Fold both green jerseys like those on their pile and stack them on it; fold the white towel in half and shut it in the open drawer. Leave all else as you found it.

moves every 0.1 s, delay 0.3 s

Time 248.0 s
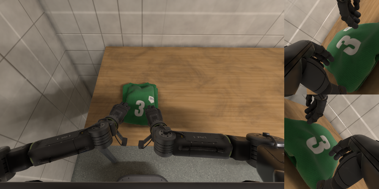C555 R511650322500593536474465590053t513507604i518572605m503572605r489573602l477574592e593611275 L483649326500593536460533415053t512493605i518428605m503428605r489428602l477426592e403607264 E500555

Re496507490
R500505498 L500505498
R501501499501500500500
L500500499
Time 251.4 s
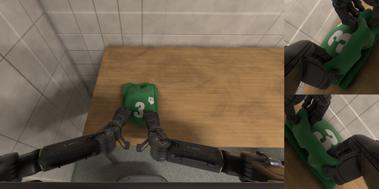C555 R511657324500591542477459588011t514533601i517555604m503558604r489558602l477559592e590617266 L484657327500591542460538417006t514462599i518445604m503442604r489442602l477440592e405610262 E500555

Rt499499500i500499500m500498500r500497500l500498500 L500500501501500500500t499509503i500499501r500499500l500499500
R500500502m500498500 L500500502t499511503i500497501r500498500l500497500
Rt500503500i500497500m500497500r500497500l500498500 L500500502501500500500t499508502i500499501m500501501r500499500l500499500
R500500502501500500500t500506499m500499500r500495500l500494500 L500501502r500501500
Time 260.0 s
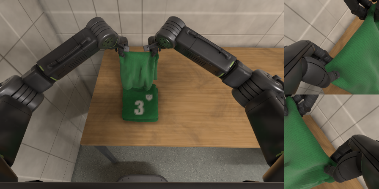C555 R514603379499599510469490594002t513535603i514551605m503548605r490544602l477545592e582577309 L482603379500599511470510405003t514465603i518450605m503450605r489455602l477455592e419579304 E500555

hold
hold
hold
hold
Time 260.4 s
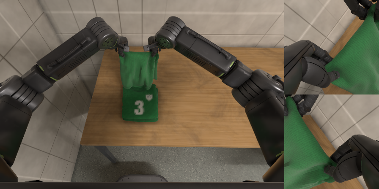C555 R514603379499599510469490594002t513535603i514551605m503548605r490544602l477545592e582577309 L482603379500599511470510405003t514465603i518450605m503450605r489455602l477455592e419579304 E500555

hold
hold
hold
hold
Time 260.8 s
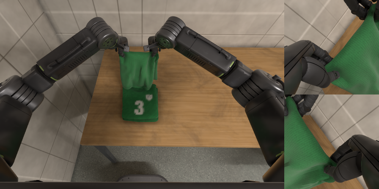C555 R514603379499599510469490594002t513535603i514551605m503548605r490544602l477545592e582577309 L482603379500599511470510405003t514465603i518450605m503450605r489455602l477455592e419579304 E500555

R502497500 L499497500
R502494502 L499494502
R501489504501500499500e497491504 L500489504e502488506
R501486506e497486506 L500486506e501482507
R501485508e497481507 L499484508e503482508
R501484509e496481507 L499484509
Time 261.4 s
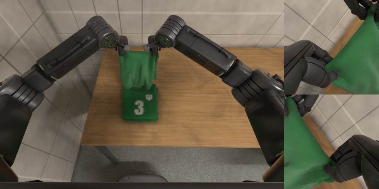C555 R514601380500599510468490594002t513535603i514551605m503548605r490544602l477545592e582576309 L482601380500599511470510405003t514465603i518450605m503450605r489455602l477455592e419578304 E500555

R501486510e494486506 L500486511
R501489511 L500488511
R501493512 L500492512
R501496513 L499495513
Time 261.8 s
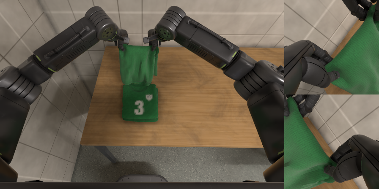C555 R514596383500599511468490594002t513535603i514551605m503548605r490544602l477545592e581571311 L482596383500599511470510405003t514465603i518450605m503450605r489455602l477455592e419573306 E500555

R501498514 L499498514
R502499514 L499500514
R502500515 L499501515
R502501516 L499501516
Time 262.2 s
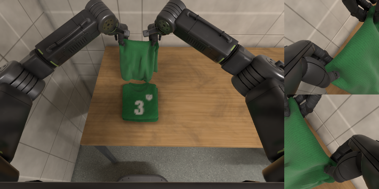C555 R514594387500599511468490594002t513535603i514551605m503548605r490544602l477545592e578568312 L482594387500599510470510405003t514465603i518450605m503450605r489455602l477455592e422571308 E500555

R501502517 L498502517
R501503517 L499503518
R501504517 L499504517
R502504516 L499504516
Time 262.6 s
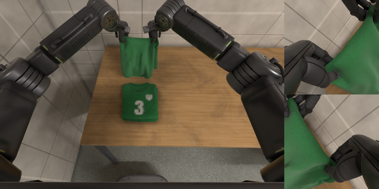C555 R514594394500599510468490594002t513535603i514551605m503548605r490544602l477545592e574567314 L482594394500599510470510405003t514465603i518450605m503450605r489455602l477455592e427569310 E500555

R502504513 L499504513
R502504509 L499503509
R501503505 L499502505
hold
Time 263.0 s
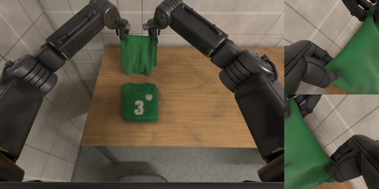C555 R514595399500599510468490594002t513535603i514551605m503548605r490544602l477545592e570566315 L482595399500599510470510405003t514465603i518450605m503450605r489455602l477455592e431568312 E500555

hold
R502500499
hold
hold
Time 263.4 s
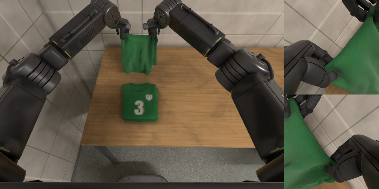C555 R514596401500599511468490594002t513535603i514551605m503548605r490544602l477545592e567566315 L482596401500599510470510405003t514465603i518450605m503450605r489455602l477455592e433568312 E500555

hold
hold
hold
hold
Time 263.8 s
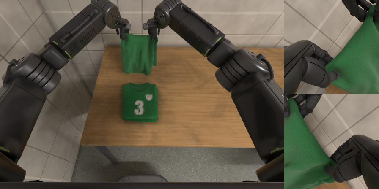C555 R514596401500599511468490594002t513535603i514551605m503548605r490544602l477545592e567566315 L482596401500599511470510405003t514465603i518450605m503450605r489455602l477455592e433568312 E500555

hold
hold
hold
hold
hold
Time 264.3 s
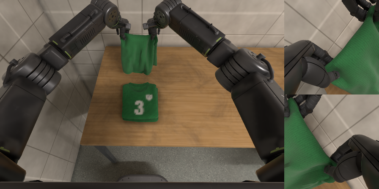C555 R514596401500599511468490594002t513535603i514551605m503548605r490544602l477545592e567566315 L482596401500599511470510405003t514465603i518450605m503450605r489455602l477455592e433568312 E500555

hold
hold
R502504500 L498504500
R502509501 L498509501
R501515502 L498515503
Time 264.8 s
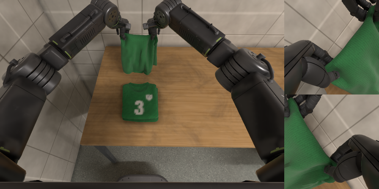C555 R514596401500599511468490594002t513535603i514551605m503548605r490544602l477545592e567566315 L482596401500599511470510405003t514465603i518450605m503450605r489455602l477455592e433568312 E500555

R500519503500501499500 L498519504
R500522503 L498522503
R500524502 L498523502
R501523501500501500500 L498522501
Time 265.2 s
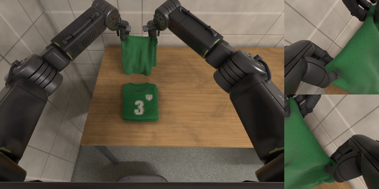C555 R514599402500599511468490594002t513535603i514551605m503548605r490544602l477545592e566567315 L482599402500599511470510405003t514465603i518450605m503450605r489455602l477455592e434569312 E500555

R501520500 L498520500
R501516498 L499516498
R501513496 L499512496
R501509492 L499509492
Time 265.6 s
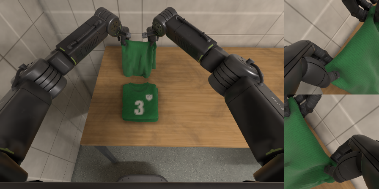C555 R513607404500599510469490595002t513535603i514551605m503548605r490544602l477545592e564570315 L482607404500599510470510405003t514465603i518450605m503450605r489455602l477455592e436572312 E500555

R502507487501500500500 L498507487501500500500e489505496
R502505481502500500500 L498506481
R502505476e522508494 L499505476502500500500
R501504472502500499500 L499504472502500500500
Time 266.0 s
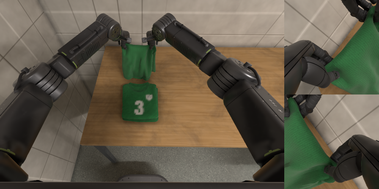C555 R513611402500599511469490595002t513535603i514551605m503548605r490544602l477545592e565573314 L482611402500599511470510405003t514465603i518450605m503450605r489455602l477455592e434575311 E500555

R501505470502501499500 L499504470502500500500
R501505470502500500500 L499504470502500500500
R501505471502500500500 L499506471502500501500
R501506473502500500500 L499506473502500501500
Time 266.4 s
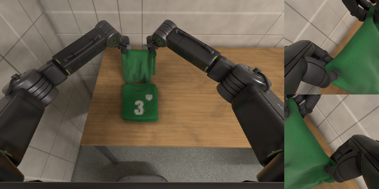C555 R513613394501599514469487594002t513535603i514551605m503548605r490544602l477545592e573576311 L482613394500599514470513406003t514465603i518450605m503450605r489455602l477455592e426578307 E500555

R502507475502500500500 L499507475502500500500
R501508476502500500500 L499508476502500500500
R501508477503500500500 L499508477503500500500
R501509477503501499500 L499509477503500500500
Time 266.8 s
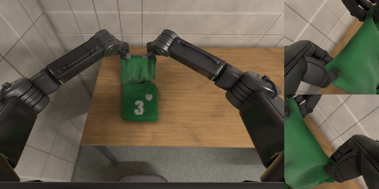C555 R513615385500599517469484594002t513535603i514551605m503548605r490544602l477545592e580580308 L482615385500599517470516406003t514465603i518450605m503450605r489455602l477455592e420582303 E500555

R501509477503501500500 L499509477503500500500
R501510477503500500500 L499510477503500500500
R501510478503500500500 L499511477503500501500e490507489
R501511478503500500500 L500511478503500501500
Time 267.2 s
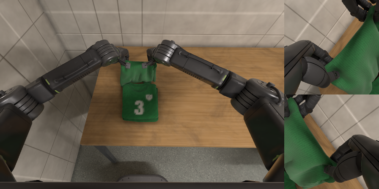C555 R513617379500598520469481593002t513535603i514551605m503548605r490544602l477545592e583583306 L482617379500598520470519407003t514465603i518450605m503450605r489455602l477455592e417585300 E500555

R501511478503500500500 L499511478503500500500
R501512478504500500500 L499511478503500500500
R501512479e507508492 L499512478503500500500
R501512479503500499500 L499512479503500500500
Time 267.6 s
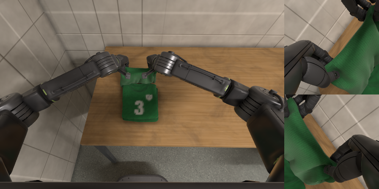C555 R513621371500597523469478592002t513535603i514551605m503548605r490544602l477545592e586586302 L482621371500597524470522407003t514465603i518450605m503450605r489455602l477455592e413588296 E500555

R501513479503501499500 L500513479504500500500
R501513479504501500500 L500514480
R501514480504500500500 L500514480503500500500
R501515480503500500500 L499514480503500500500
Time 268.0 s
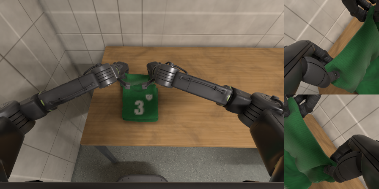C555 R513625364500596528469474591002t513535603i514551605m503548605r490544602l477545592e590590298 L482625364500596528470527409003t514465603i518450605m503450605r489455602l477455592e410592290 E500555

R500515480503500500500 L499514480504500500500
R500515481503500500500 L499515480504500500500
R500515481503500500500 L499515481504500500500e496508488
R501515481503500500500 L500515481503500500500e496507489
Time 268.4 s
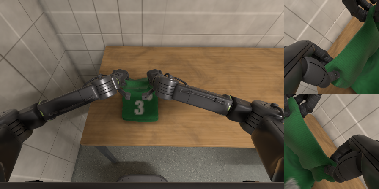C555 R513630358500595532469470590002t513535603i514551605m503548605r490544602l477545592e591595294 L482630358500595532469530410003t514465603i518450605m503450605r489455602l477455592e408596286 E500555

R501515481504500500500 L500516481503500500500
R501516482 L500516482503500500500
R501516483503500500500e502508490 L500516482503500501500
R501516483503500500500e501507491 L499516482503500501500i498519492
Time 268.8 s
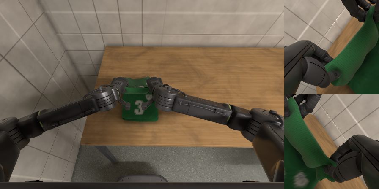C555 R513634353500594535469467589002t513535603i514551605m503549605r490544602l477545592e592597291 L482634353500594535470534411003t514465603i518450606m503450605r489455602l477455592e407598282 E500555

R500516483503500500500 L499516483503500500500
R500517483503500500500 L499517483503500500500t503474486
R500517483503500500500 L500517484503500500500
R501517484503501500500 L500517484
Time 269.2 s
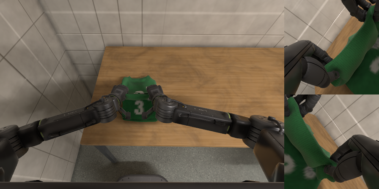C555 R513640347500592539469463588002t513535603i514551605m503549605r490544602l477545592e593601288 L482640347499592539469537412003t513465603i515449605m503450605r489455602l477455592e406601278 E500555

R501517484503501500500 L500517484502499500500
R501518484 L499518484502499500500r500502500
R500517484502500499500 L499518484503500500500m501510496
R500517485502500500500 L499516485
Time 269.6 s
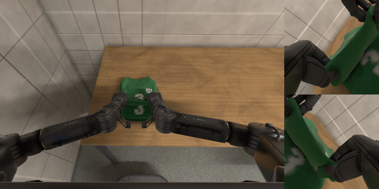C555 R513646341500591542469460586002t513535603i514551605m503549605r490544602l477545592e594605282 L482646341500591542470540413002t513464603i513449605m503450605r489455602l477455592e406605272 E500555

R500515487502500500500 L500515487502500500500
R501512490502500500500 L500512489
R501509492 L500509492502500500500e501502496
R501506494 L499506495501500500500
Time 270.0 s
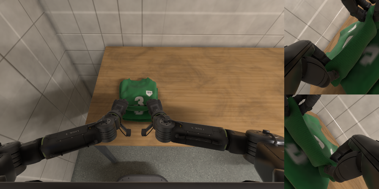C555 R513652337500590544469458585002t513535603i514551606m503549605r490544602l477545592e593608279 L482652337500590544470542415002t513464603i514449605m503450605r489455603l477455592e406608267 E500555

hold
hold
hold
hold
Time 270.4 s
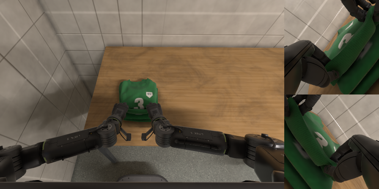C555 R513655335500589545469457585002t513535603i514551606m503549605r490544602l477545592e593610277 L482655335500589546470543415002t513464603i513449605m503450605r489456603l477455592e406609266 E500555

R500500499t503525487i503481493 L500500499t503476487i503518493
Rt503522489i503482494m501493497 L501500499t503478489i503517494m500509497
R499500500t502516493i503485495m501495498r500501500l500501500 Lt502484493i503514495m500507497r500500499l500499500
Rt499503499i501493498m501499500r500505500l500505500 L502499499t499497499i502506498m500502499r500496499l500495500
R498500500t498493501i501500499m500503500r500506499l500506500 L503499499t498507501i501499499m501498499r501494499l500492500
Ri500499499m500502500r500506500l500506500 L503499499t498507501i501500499m501499499r501493500l500495500
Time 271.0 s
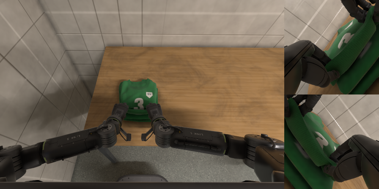C555 R513655335500589545469457585002t514535603i517551606m503549605r490544602l477545592e593610277 L482655335500589545470543415003t514465603i516449606m503450606r489456603l477455592e406609266 E500555

Rt497489501i500504499m500507500r500508500l499508500 Lt498511501i500495500m500495500r500492500l500494500
R499499499t498494500i500502499m500502500r500504500l500504500 L502499499i500497500m500497500r500496500
Rt498490500i500508500m500506500r500507500l501507500 Lt499509500i500493500m500494500r500493500l500493500
Rt500498500i500504500m500502500r500502500l501503500 Lt500502500i500498500m500498500r500498500l500496500
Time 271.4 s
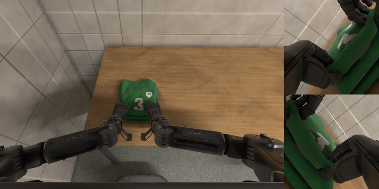C555 R513655335501589545469457585010t514528604i518551605m503551605r490550602l477551592e592610277 L483655335500589545470543415010t513471604i518448605m504449605r490449602l477448592e407609267 E500555

R500498499500499500500t501495500i500507500m500507500r500507500l500508500 L501498499t500505500i500494500m500494500r500493500l500492500
Rt501500500i500502500m500503500r500503500l500503500 L500498498t501501500i500498500m500497500r500497500l500496500
R500498494t501497500i500504500m500505500r500505500l500505500e503498502 L500497493499500500500t501504500i500496500m500495500r500495500l500495500
R501498487499500500500 L498497487
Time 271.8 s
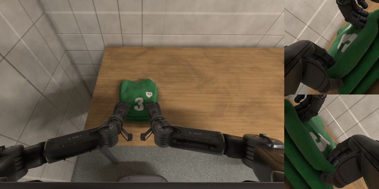C555 R512655335501589545469457585024t512520605i518557605m503556605r490556602l477558592e592610277 L483655335500589545470543415024t512479605i518443605m504444605r490443602l477442592e407609267 E500555

R503496478498500500500 L497496478497500500500t500502500
R504495471496500500500t500498500i500501500m500502500r500502500l500502500 L495495472496500500500t500502500i500498500m500499500r500498500l500498500
R506493476495500500500m500501500 L494494477495500500500t500501500m500499500r500499500
R508492486495500500500t500497500i500502500m500502500r500502500l500502500 L492492486495500501500t500502500i500498500m500498500r500498500l500498500
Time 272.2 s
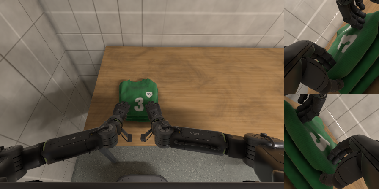C555 R513654334500589545468457585030t513518605i518561605m503561605r490561602l477563592e593609277 L483654333500590544470542415031t513482605i518439605m504439605r490439602l477437592e406609266 E500555

R510488496495499500500t500498500 L490488496495501501500
R512484501494499500500t500497500i500503500m500502500r500502500l500502500 L488484501494501501500t500502500i500498500m500498500r500498500l500498500
R514479504493498499500 L486479504494502500500t500502500
R516476505493498499500t500498500i500502500m500502500r500503500l500502500e517478510 L483476505493502501500t500503500i500498500m500498500r500498500l500498500e482475510
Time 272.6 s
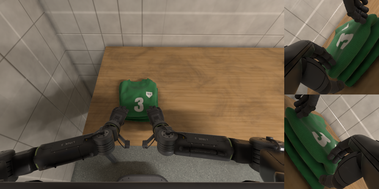C554 R515652326500592540468463587034t513516605i518563605m503563605r490563602l477565592e597608275 L481652326500592539470537412034t513484605i518437605m504437605r490437602l477435592e402607264 E500555

R517473505493498499500t500498500r500502500e518475510 L482473506493502501500t500502500i500498500m500498500r500498500e481472511
R518472506493498499500t500498500i500502500m500503500r500503500l500503500e519474509 L481472506493502501500t500502500i500498500m500498500r500497500l500498500
R519472507493497499500t500498500m500502500e519474507 L481472507493503501500t500502500i500498500m500498500
R520474507494497499500t500498500i500502500m500502500r500502500e519474505 L482473507494503501500t500502500i500498500m500498500r500498500l500497500
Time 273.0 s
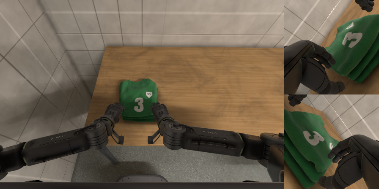C555 R520645327500595532466470589039t513514605i518565605m503565605r490566602l477567592e603601277 L475645327500595532467530410039t513487605i518435605m503435605r490435602l477433592e396599266 E500555

R520476506494498500500t500498500l500501500 L483475507494502500500t500502500i500498500
R519478506494498500500i500502500m500501500r500501500 L484478507494502500500m500498500r500499500
R519480507494498500500 L484481507494501500500m500499500r500499500
R520482508495499500500t500499500m500501500r500501500l500501500 L485482507495501500500t500501500i500499500m500499500r500499500
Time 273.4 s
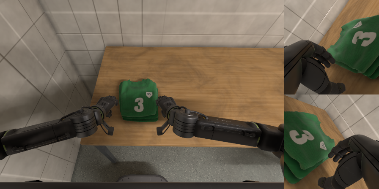C555 R526636329500597524463477590043t513512605i518567605m503567605r490568602l477570592e610592279 L469635329499597524464523409043t513489605i518433605m503433605r489432602l477430592e390589268 E500555

R520483508495499500500 L486483508495501501500
R521484508495499500500t500499500m500501500r500501500 L486484508495502501500t500501500i500499500m500499500r500499500l500499500
R521484509495499499500 L486484509495502500500
R522484510495499499500t500499500i500501500m500501500r500501500l500501500 L486484510495501500500t500501500i500499500r500499500
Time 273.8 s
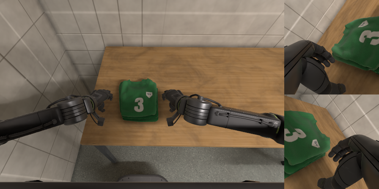C555 R533629332500598518461484591045t512510605i518568605m503568605r489569602l477571592e615585279 L463629331500598517463516409046t512490605i518432605m503431605r489431602l477429592e386582268 E500555

R522485510495499500500 L487485511495501500500
R522486510495499500500 L487486511495501500500r500499500
R523486511496499500500 L487487511496501500500
R523487511496499500500t500499500i500501500m500501500r500501500 L487487511496501500500t500501500i500499500m500499500l500499500
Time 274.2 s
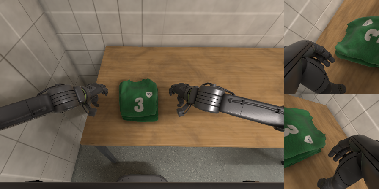C555 R540624335500599512460489591046t512510605i518569605m503569605r489569602l477571592e618579278 L459624334500599512461511409047t512490605i518431605m503431605r489431602l477428592e385578269 E500555

R524488512496499500500 L487488511496501500500
R524489512496499500500l500501500 L488488512496501500500r500499500
R523490512496499500500 L489490512496501501500
R521491511497499500500 L491492511
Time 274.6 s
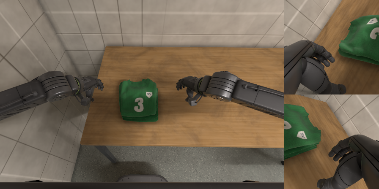C555 R548619339500600506459495591048t512509605i518570605m503570605r489570602l476572592e623572275 L454619339500600506460505409048t512491605i518430605m503430605r489430602l477428592e383573269 E500555

R517493509497499500500 L493493509498500500500
R513495506 L494495506498500500500
R508496503 L496497503
hold
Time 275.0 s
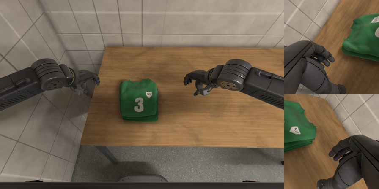C555 R556616343500600501457499590049t512509605i518570605m503570605r489571602l476573592e624569273 L450616343499600501459501409049t512491605i518430605m503430605r489429602l477427592e384572271 E500555

R501499499
L500499499
hold
hold
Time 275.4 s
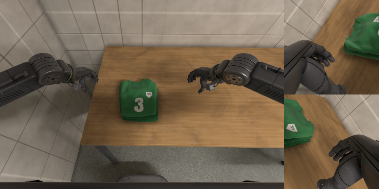C555 R559615345500600500457500590049t512509605i518570605m503570605r489571602l476573592e625568273 L449615344500600500459499409049t512491605i518430605m503430605r489429602l477427592e384571271 E500555

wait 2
B500497499
B501490498
B503483497
B504477496
B504471494
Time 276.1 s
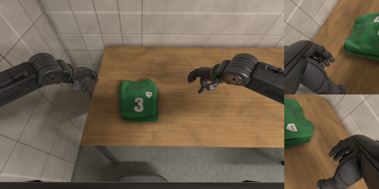C555 R559615345500600500457500590049t512509605i518570605m503570605r489571602l476573592e627568273 L449615344500600500459500409049t512491605i518430605m503430605r489429602l477427592e386571272 E500555

B504464492
B505458491
B506454491
B507449490
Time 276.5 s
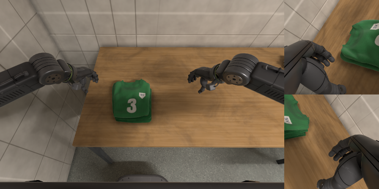C555 R559615345500600500457500590049t512509605i518570605m503570605r489571602l476573592e628568272 L449615344500600500459499409049t512491605i518430605m503430605r489429602l477427592e387571272 E500555

B507444489
B507441488
B508438487
B508435487
